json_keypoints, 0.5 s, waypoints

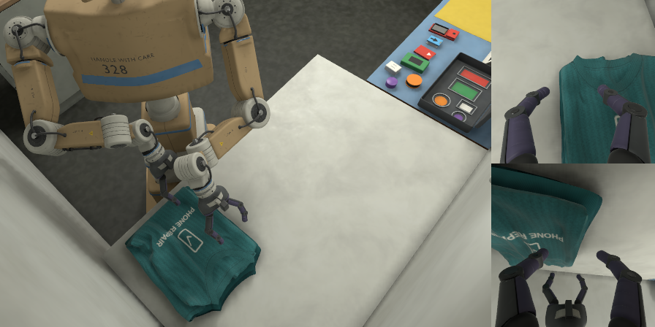R 398 84 116, 42 41 -81, -73 68 -4, 77, tips 0 -48 146, 0 46 147. L 541 210 116, 48 34 -81, 61 -79 4, 78, tips 0 48 146, 0 -46 147. Base. Camera 928 265 1163, -49 1 -87, 12 99 -6
{"right": {"points": [346.8, 34.6, 213.2, 433.2, 50.4, 118.0, 362.1, 116.9, 114.4], "thumb": [0.0, -47.9, 146.4], "index": [0.0, 46.1, 147.0]}, "left": {"points": [483.5, 169.0, 213.0, 571.2, 170.9, 117.7, 511.3, 248.1, 114.2], "thumb": [0.0, 48.0, 146.5], "index": [0.0, -46.3, 147.2]}, "base": [0.0, 0.0, 0.000]}

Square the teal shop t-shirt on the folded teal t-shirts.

{"right": {"points": [348.7, 28.0, 245.1, 455.4, 27.3, 153.6, 350.1, 128.4, 146.8], "thumb": [0.0, -74.4, 146.1], "index": [0.0, 73.5, 147.0]}, "left": {"points": [488.1, 161.0, 250.9, 591.0, 141.8, 157.3, 502.1, 257.5, 149.7], "thumb": [0.0, 74.9, 145.6], "index": [0.0, -73.2, 146.7]}}
